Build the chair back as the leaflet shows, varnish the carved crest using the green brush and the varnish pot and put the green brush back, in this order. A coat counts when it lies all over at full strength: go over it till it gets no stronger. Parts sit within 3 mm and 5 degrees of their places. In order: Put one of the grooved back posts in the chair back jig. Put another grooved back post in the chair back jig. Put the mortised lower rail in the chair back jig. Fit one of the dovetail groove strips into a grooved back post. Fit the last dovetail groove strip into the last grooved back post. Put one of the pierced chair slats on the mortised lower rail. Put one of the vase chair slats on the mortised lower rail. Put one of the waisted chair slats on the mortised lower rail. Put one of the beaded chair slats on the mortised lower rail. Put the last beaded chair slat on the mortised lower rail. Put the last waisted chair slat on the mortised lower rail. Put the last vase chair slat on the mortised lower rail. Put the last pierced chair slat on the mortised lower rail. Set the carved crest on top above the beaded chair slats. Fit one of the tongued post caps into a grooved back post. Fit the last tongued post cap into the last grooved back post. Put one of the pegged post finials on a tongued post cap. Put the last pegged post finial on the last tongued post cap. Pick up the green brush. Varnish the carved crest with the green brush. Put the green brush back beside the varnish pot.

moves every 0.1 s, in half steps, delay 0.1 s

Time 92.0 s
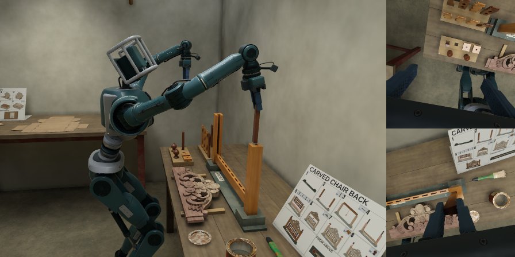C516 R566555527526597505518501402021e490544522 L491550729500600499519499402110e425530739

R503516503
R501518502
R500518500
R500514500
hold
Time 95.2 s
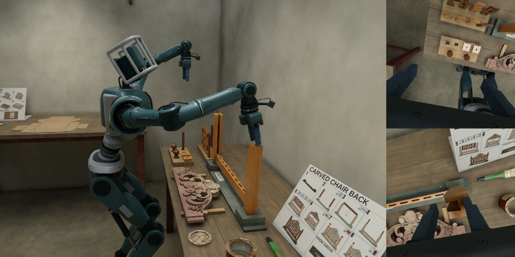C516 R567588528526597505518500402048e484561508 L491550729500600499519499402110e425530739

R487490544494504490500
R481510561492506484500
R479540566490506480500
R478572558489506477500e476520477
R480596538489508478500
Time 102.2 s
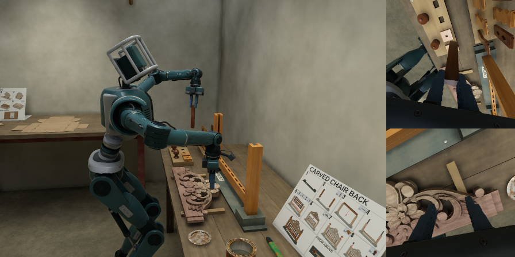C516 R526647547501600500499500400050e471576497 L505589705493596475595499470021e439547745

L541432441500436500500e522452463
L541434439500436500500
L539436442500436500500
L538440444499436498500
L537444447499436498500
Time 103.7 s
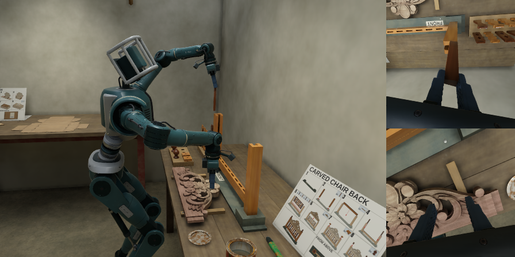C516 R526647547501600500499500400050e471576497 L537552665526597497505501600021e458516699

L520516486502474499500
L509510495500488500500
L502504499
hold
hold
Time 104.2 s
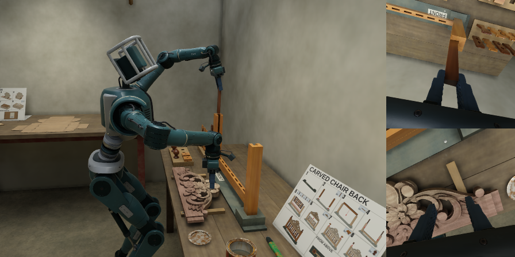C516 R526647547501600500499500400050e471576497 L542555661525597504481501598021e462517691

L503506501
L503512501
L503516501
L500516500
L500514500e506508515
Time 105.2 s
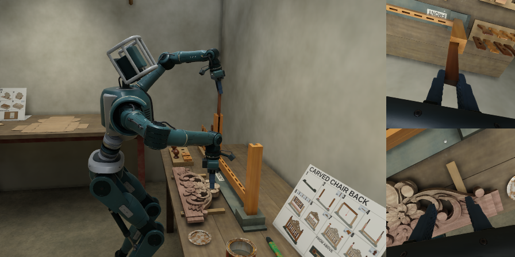C516 R526647547501600500499500400050e471576497 L542560661525597504482501598021e463519694

L500502500
L500512500
L500526500
L500548500
L500568500
L500582500
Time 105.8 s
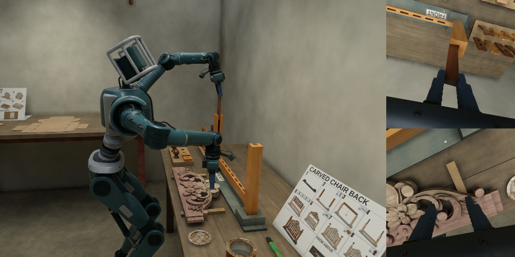C516 R526647547501600500499500400050e471576497 L542566661525597504482501598021e464520696

L500584500
L498576501
L498564501
L500542500e511518513
L500524500e510518513
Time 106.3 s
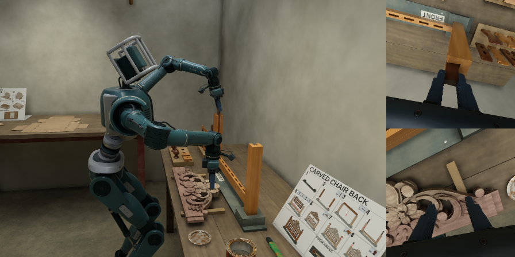C516 R526647547501600500499500400050e471576497 L543586661526597504482501598021e466524700

L500510500
hold
L499500498
hold
L500500500500500500517
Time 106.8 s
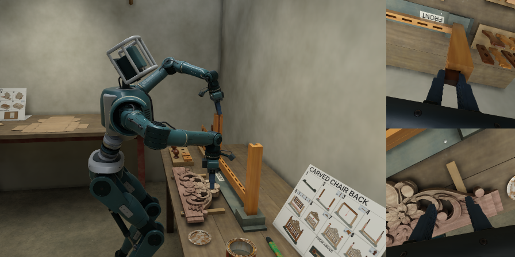C516 R526647547501600500499500400050e471576497 L543590661526597504481501598021e468526701

hold
hold
hold
L500498500500500500512
L500488500
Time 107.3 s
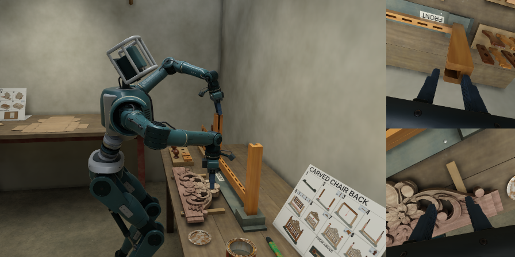C516 R526647547501600500499500400050e471576497 L543590661526597504481501598038e468526701

L497476499
L486474492501500497500
L473482485506498493500
L457506472513494489500
L448534460518494485500
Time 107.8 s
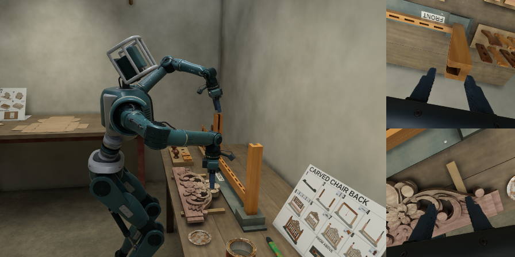C516 R526647547501600500499500400050e471576497 L540585659528596506481499598050e465523701

L458564454519494484500
L476590454519492484500
L496608457518492485500
L513614463516494485500e559552430
L525616471514494486500e579590461
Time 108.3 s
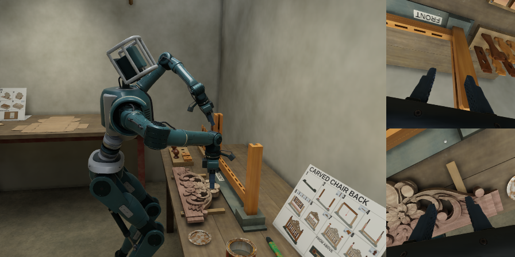C516 R526647547501600500499500400050e471576497 L532604648540588525473486595050e466519683

L534616482514494486500e580612480
L539614496514496486500e572626493
L542610507512496487500e559632509
L540590519507496491500e540610514
L533564524e521576515
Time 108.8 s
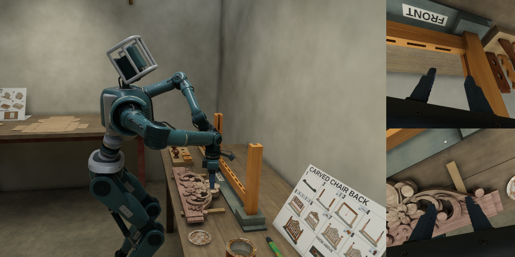C516 R526647547501600500499500400050e471576497 L541635644549579538466477591050e485550678

L524540523e511550522
L514524520e505530519
L509514518e503518514
L508510514
L505506509
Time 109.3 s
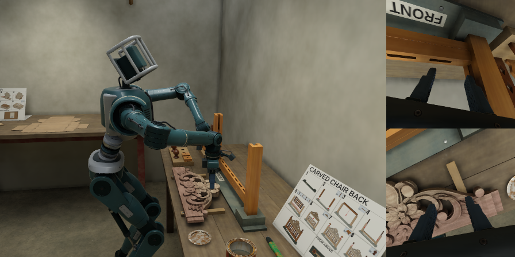C516 R526647547501600500499500400050e471576497 L546646650550577540465476590050e489563682

hold
hold
L494490490
L486478480500500500481
L473464470501504502500
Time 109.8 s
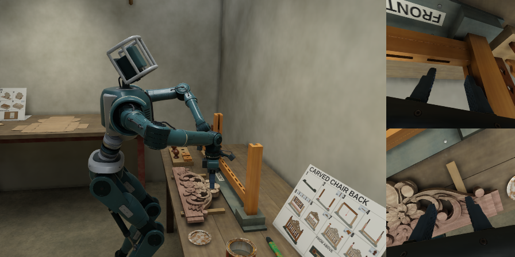C516 R526647547501600500499500400050e471576497 L546646650550577540465476590050e489563683

L462454470502512506500
L446446487502526512500
L435442515504540520500
L438442546504550526500
L449444573505556528500
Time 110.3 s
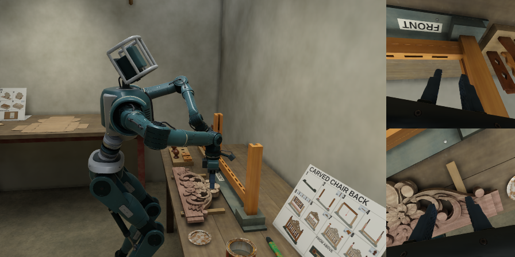C516 R526647547501600500499500400050e471576497 L534634646550581532484472595031e485551689

L469450596505556528500e431456632
L486456613506554526500e422474629
L501468618505552524500e421498617
L511478622503548525500e426516602
L521488625505548524500e438526582
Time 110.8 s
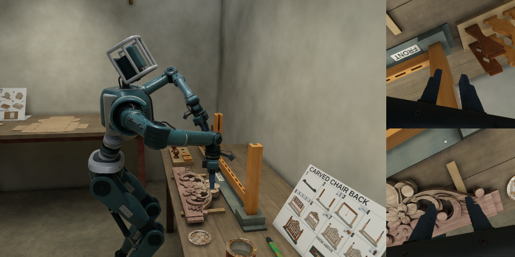C516 R526647547501600500499500400050e471576497 L527621672540591512539471587031e466542722

L526498623505548524500e458532557
L533506622505550524500
L538510618505550524500
L538516620505554524500
L537520617506554526500
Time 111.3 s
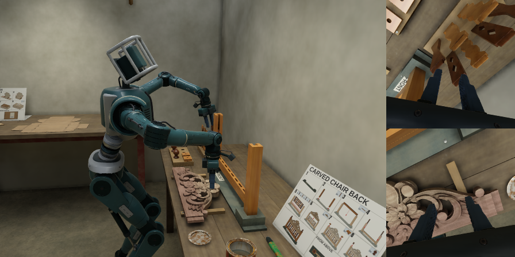C516 R526647547501600500499500400050e471576497 L534620705522598501578482560031e456551737

L535522607507552523500
L529524592506548521500
L520522563503534514500
L512520536503518507500
L506512515
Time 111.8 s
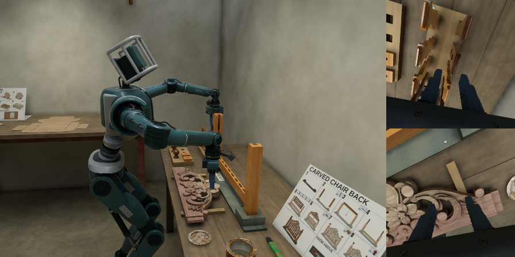C516 R526647547501600500499500400050e471576497 L541627731501600499598499521031e466561731

hold
L501500502502502499500
hold
hold
L502508499
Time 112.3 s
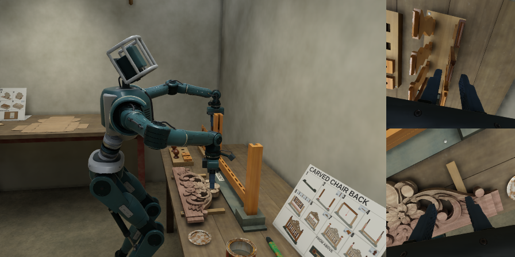C516 R526647547501600500499500400050e471576497 L542628733500600500599500517031e468563730

L502520499
L500534500
L501542502500498500500
L501536502
L503526501502500499469
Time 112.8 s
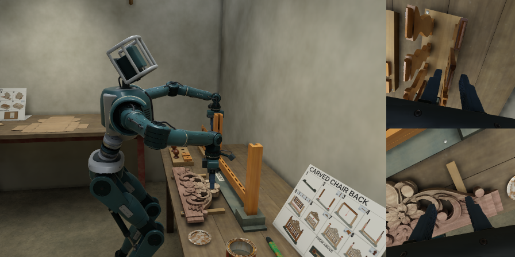C516 R526647547501600500499500400050e471576497 L542635734500600500598500518031e469566730

L500512500
L499504498500500500500
hold
hold
L500500500
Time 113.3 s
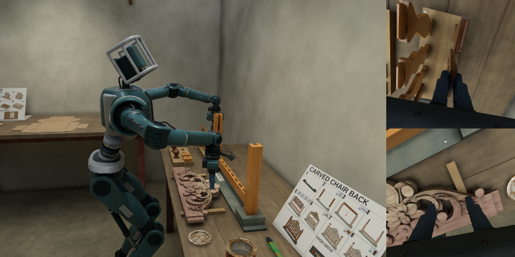C516 R526647547501600500499500400050e471576497 L542638734500600501598500518010e469568730

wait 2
L500498500
L500484500
L500468500
L500452500
L500438500e495466498
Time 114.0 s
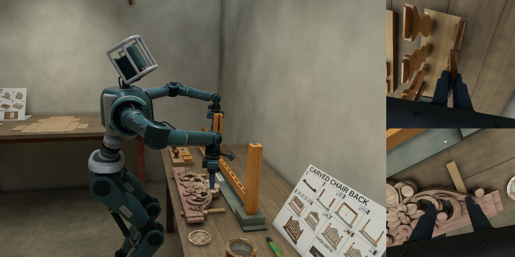C516 R526647547501600500499500400050e471576497 L542633734500600501598500518009e469566730

L495414498e487454501
L488394492e482448503
L478386483e476444505
L473384470e473442502
L470392450
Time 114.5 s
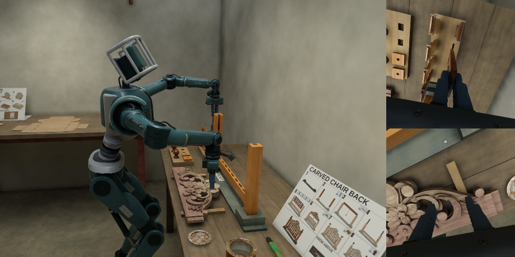C516 R526647547501600500499500400050e471575497 L539607731501600500598499518009e464554731

L467404431
L469426409
L472448391
L477470380498500501500
L480484377e511472468
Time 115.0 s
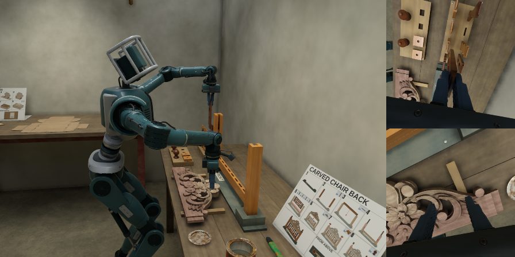C516 R526647547501600500499500400050e471576497 L531586707501600501598499518009e460541729

L481498374e517474461
L482508372e524480456
L487518374e530488452
L491528377e536494445
L498538380e542502436
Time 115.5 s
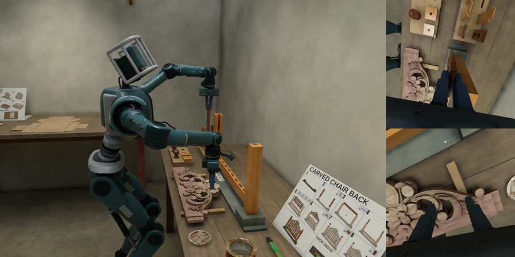C516 R526647547501600500499500400050e471576497 L527588673500600500598500518009e465535718

L511546386e545510429
L531552404
L549558423497498499500
L566562449
L573562474
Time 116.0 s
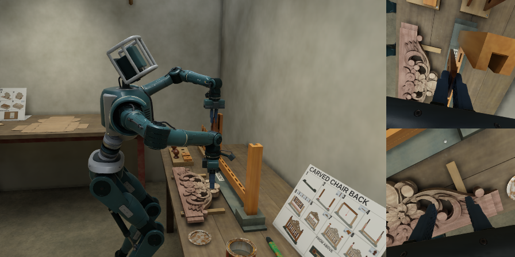C516 R526647547501600500499500400050e471576497 L535602646500600499598500519009e478540698

L554554490
L530540499
L512518504
hold
hold
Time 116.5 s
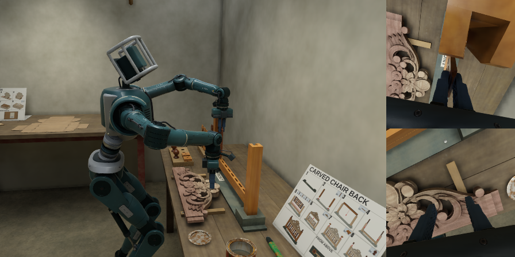C516 R526647547501600500499500400050e471576497 L545612644501600499598500519009e485550689

L501504504
L503508507
L502514506
L501516502
L500522500
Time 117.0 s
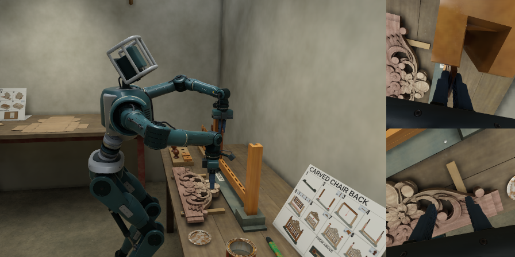C516 R526647547501600500499500400050e471576497 L545614645500600499598500519009e485551690

L500526500
L500526500
L501518502
L501510502
L500504500
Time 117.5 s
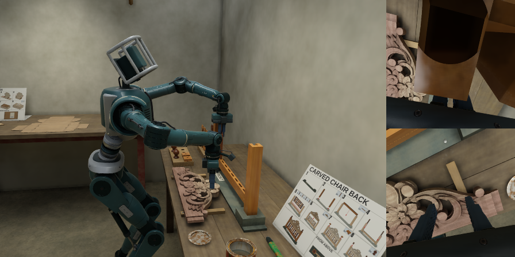C516 R526647547501600500499500400050e471576497 L545620645501600499598500519009e486554690

hold
hold
L500504500500500500517
hold
hold
hold
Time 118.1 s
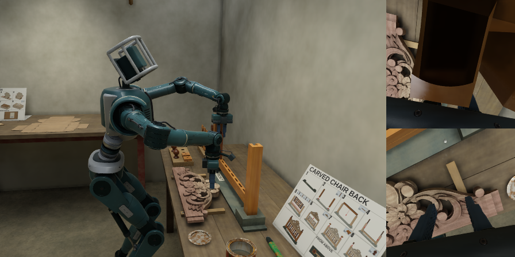C516 R526647547501600500499500400050e471576497 L545620645500600499598500519025e486554690

hold
hold
L501492502
L500478500
L500462500
L500448500
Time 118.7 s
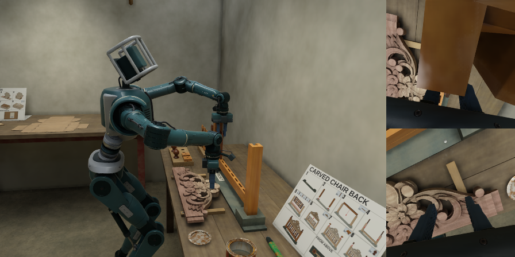C516 R526647547501600500499500400050e471576497 L545618645501600499598500519026e485553690

L491448499500500500504
L476460499e485466512
L448474505498500501500
L422482515494500500500
L414490533491500499500
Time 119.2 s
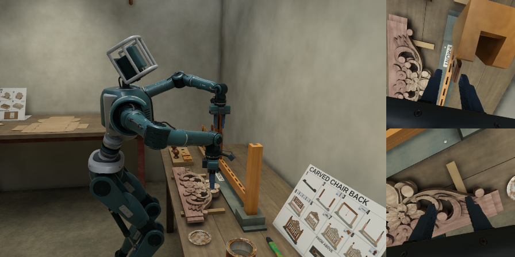C516 R526647547501600500499500400050e471576497 L539607645501600499598499519030e482545694

L425498555491500499500
L443506580491500499500
L461512603491500499500e440508601
L475518617492500501500e439518592
L486522619494500500500e442528583
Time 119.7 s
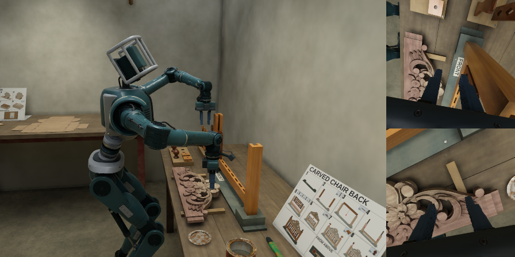C516 R526647547501600500499500400050e471576497 L522607663503599490598499519030e467541720

L495524620494500500500e445534573
L500524620494500500500e447534562
L504526621496500500500e451536551
L505526618496500500500e457534543
L505526618496500500500e462530534
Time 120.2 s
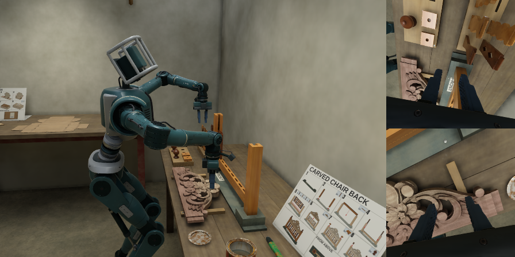C516 R526647547501600500499500400050e471576497 L520613695504599484598499519030e452550739

L508528619495500498500
L508530619493500498500
L509528617494500500500
L508528613496500500500
L507528600495500498500
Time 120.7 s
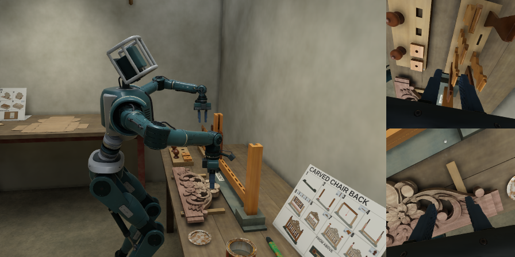C516 R526647547501600500499500400050e471576497 L521621728504597478598500519030e445559746

L505528580495500498500
L506524547
L505516524
hold
L500502500
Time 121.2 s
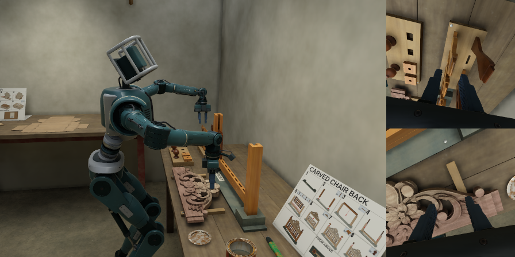C516 R526647547501600500499500400050e471576497 L522627746505597475598500518030e446565747

hold
hold
L500508500
L500520500e504500499
L500536500
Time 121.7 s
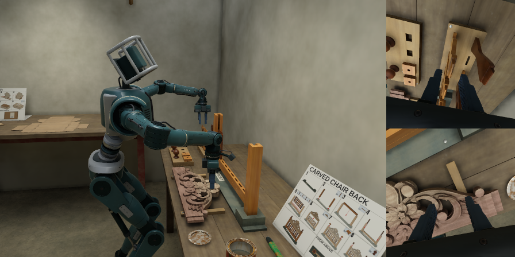C516 R526647547501600500499500400050e471576497 L522629746505597475598499518030e446565747

L500544500
L498540501
L498526501500500500470
L500512500
L500504500
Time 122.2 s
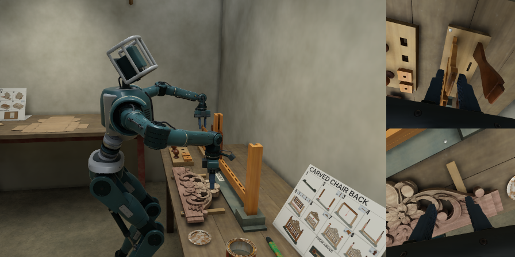C516 R526647547501600500499500400050e471576497 L522638746505597475598499518020e447568746

hold
hold
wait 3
L500498500
L500488500
L500474500
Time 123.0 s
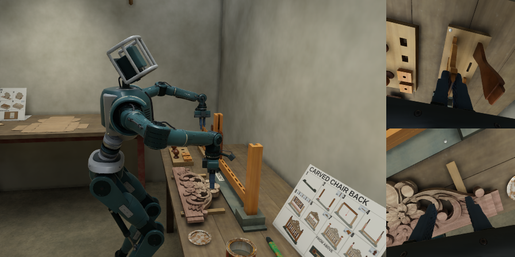C516 R526647547501600500499500400050e471576497 L522638746505597475598499519009e447568746

L500462500
L499456496
L485458482
L469462465
L457464439
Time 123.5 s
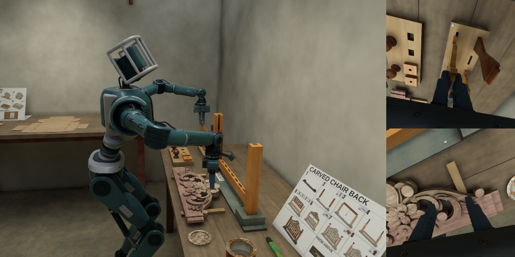C516 R526647547501600500499500400050e471576497 L520627744505597475598499519009e444564747

L454462415e450482515
L466462397498500501500e474480506
L484464388e500478496
L502466383e525476486
L512468383e541472478
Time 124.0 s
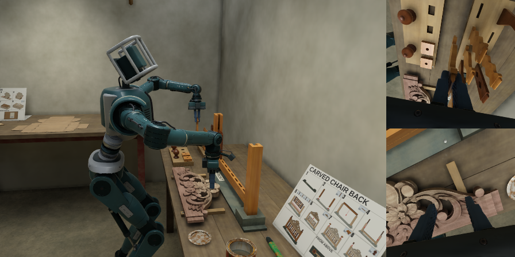C516 R526647547501600500499500400050e471576497 L512618718505597475598499519009e436559750

L519468383e550468470
L523470384e556468463
L525474383e561470457
L525476383e562468450
L523478384e562470444
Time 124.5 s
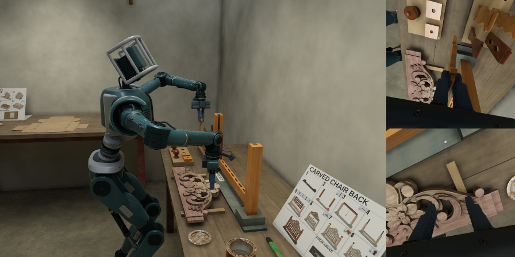C516 R526647547501600500499500400050e471576497 L518610686505597475598500519009e450551741

L523478384e560474438
L521482384e559478432
L523484384e556478424
L530488383
L537492387
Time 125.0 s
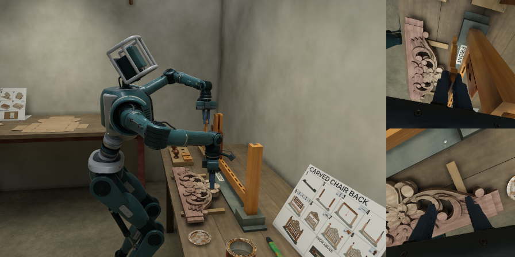C516 R526647547501600500499500400050e471576497 L525604654505597475598500518009e467544723

L552502398
L565512414
L575526434
L576532458
L557532480
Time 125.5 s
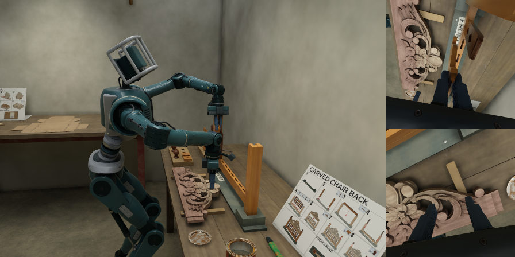C516 R526647547501600500499500400050e471576497 L541608631504597474598501518009e482548697

L533526496
L514514503
L505504502
hold
hold
L501500502
